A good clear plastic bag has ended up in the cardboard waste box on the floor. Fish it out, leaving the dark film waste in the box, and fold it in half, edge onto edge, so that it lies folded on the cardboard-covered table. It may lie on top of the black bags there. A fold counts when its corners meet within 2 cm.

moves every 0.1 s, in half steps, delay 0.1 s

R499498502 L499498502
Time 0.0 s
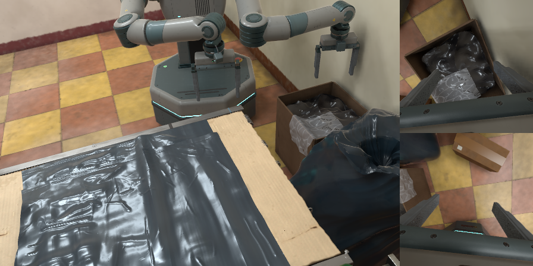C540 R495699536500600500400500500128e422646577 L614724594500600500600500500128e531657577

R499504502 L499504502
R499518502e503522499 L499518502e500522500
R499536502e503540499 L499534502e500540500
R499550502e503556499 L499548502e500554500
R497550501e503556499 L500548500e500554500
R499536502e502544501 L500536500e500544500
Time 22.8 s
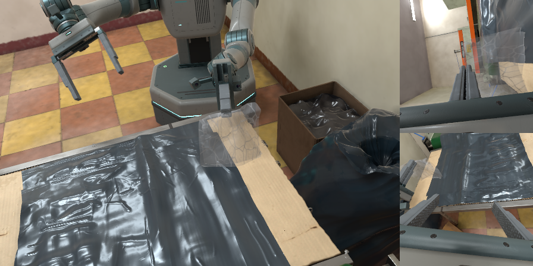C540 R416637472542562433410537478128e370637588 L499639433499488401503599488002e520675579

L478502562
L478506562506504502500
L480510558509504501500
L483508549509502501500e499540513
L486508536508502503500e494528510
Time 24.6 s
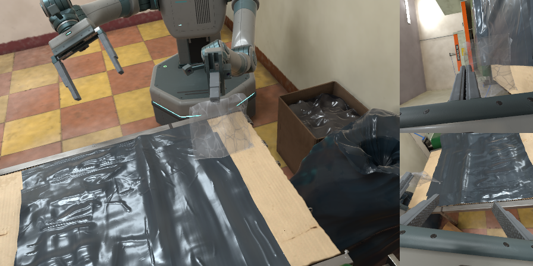C540 R416637472542562433410537478128e370637588 L493641448496495400501600495002e521690583

hold
L501488506498500499500
L502478511497498498500
L504466509494498498500
L502458504491496499500
L503456492489498498500
L505458484492498497500
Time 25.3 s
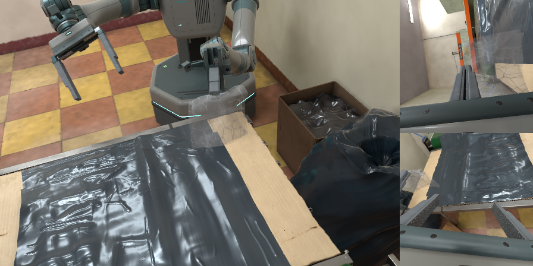C540 R416637472542562433410537478128e370637588 L493636449498491400502600491002e520688583

L506470487494498498500
L504482493
hold
hold
hold
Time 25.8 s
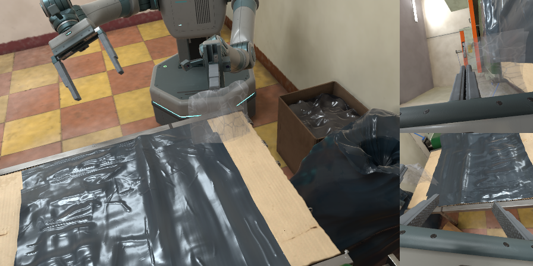C540 R416637472542562433410537478128e370637588 L494632447499488401503599488002e520685582

hold
hold
hold
hold
L513488480498500506500
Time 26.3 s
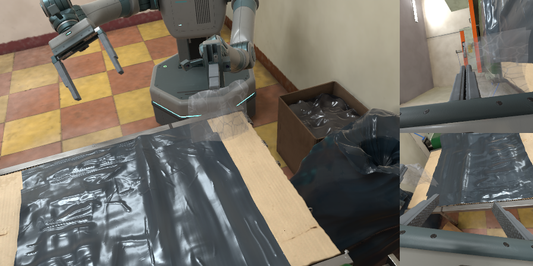C540 R416637472542562433410537478128e370637588 L494632447499488401503599488002e520685582

L527478458496500514500
L539474437495500523500
L545480432492500528500
L538488439493500526500
L534496450493500522500
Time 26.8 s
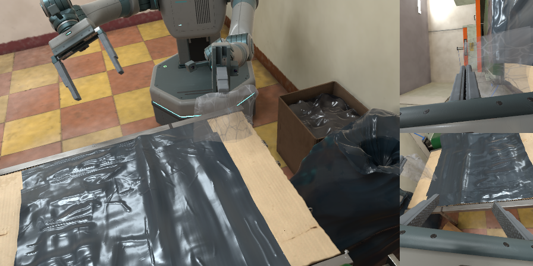C540 R416637472542562433410537478128e370637588 L501629435501484401489598484002e518671579

L522500464497500517500
L511500479498502511500
hold
hold
hold
